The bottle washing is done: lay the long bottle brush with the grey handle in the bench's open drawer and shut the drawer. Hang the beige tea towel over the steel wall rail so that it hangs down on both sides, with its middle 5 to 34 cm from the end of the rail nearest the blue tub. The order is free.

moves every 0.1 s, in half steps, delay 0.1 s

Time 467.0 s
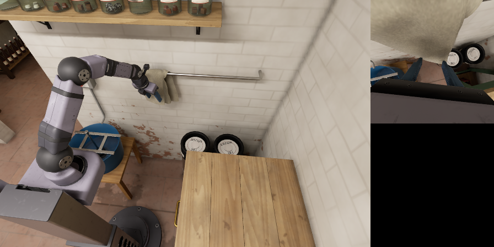C551 R447698456517593533589500454069e407590378

R469456437494500502500
R470460441494500502500
R475468452494500502500
R481476465
R490488482
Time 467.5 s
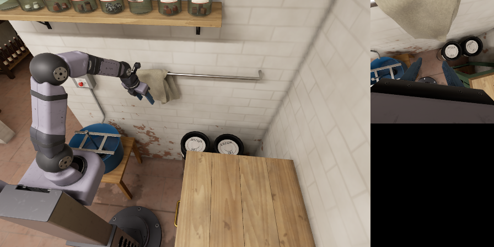C551 R440689443516594530589499454069e400580365

hold
R501500502498500501500
hold
R500500500
hold
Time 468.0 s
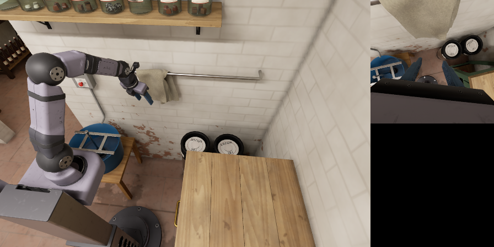C551 R440689443516594529589499454069e400580365

hold
hold
hold
hold
hold
